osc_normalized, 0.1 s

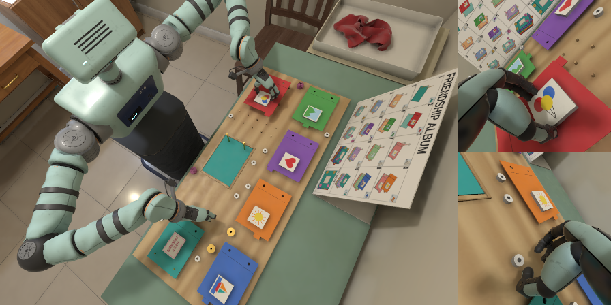R 555 -207 819, 0 0 -100, 95 30 0, 15, tips 14 20 91, 14 58 91, 5 36 63. L 510 299 842, 0 0 -100, -100 0 0, 51, tips 13 -8 105, 18 -71 105, 3 -72 105. Base. Camera 739 -164 1551, -29 24 -93, 84 53 -13

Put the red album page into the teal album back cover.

[0.000, 0.000, 0.000, 0.000, 0.000, 0.000, 0.63, 0.000, 0.000, 0.000, 0.000, 0.000, 0.000, 0.000, 0.000, 0.000, -0.016, -0.126, 0.037, 0.000, 0.000, 0.000, 0.10, 0.000, 0.000, 0.000, 0.000, 0.000, 0.000, 0.000, 0.000, 0.000, 0.000, 0.000, 0.000]
